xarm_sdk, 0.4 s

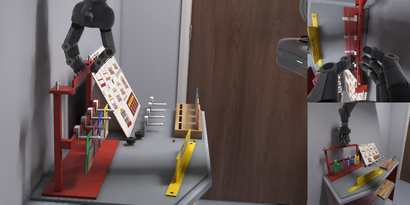R 729 -31 310, 12 -3 -99, 96 -25 13, 19, tips 0 -22 176, 30 20 178, 0 20 178, -30 20 178. Base. Camera 775 1270 564, -17 -95 -27, -99 17 4
arm.set_servo_cartesian([729.5, -31.4, 310.1, 172.7, 0.0, 75.4])
arm.set_gripper_position(104)
arm.move_thumb(0.0, -22.0, 175.7)
arm.move_index(30.3, 20.1, 178.2)
arm.move_middle(0.0, 19.9, 178.4)
arm.move_ring(-30.3, 19.5, 178.0)
base.move(0.0, 0.0, 0.0)

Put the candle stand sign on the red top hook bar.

arm.set_servo_cartesian([722.3, -30.0, 340.2, 172.6, 0.1, 75.5])
arm.set_gripper_position(108)
arm.move_thumb(0.0, -22.2, 175.7)
arm.move_index(30.3, 20.0, 178.3)
arm.move_middle(0.0, 20.2, 178.5)
arm.move_ring(-30.3, 20.3, 178.0)
